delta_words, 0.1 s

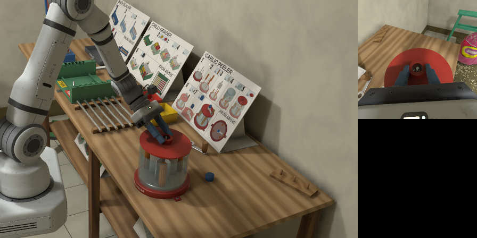R 24 753 1289, 67 63 -39, -50 -1 -87, 40. Camera 933, 4 47 88, 100 -9 0

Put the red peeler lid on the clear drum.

R left 1 down 2 tipaway 0 close 10
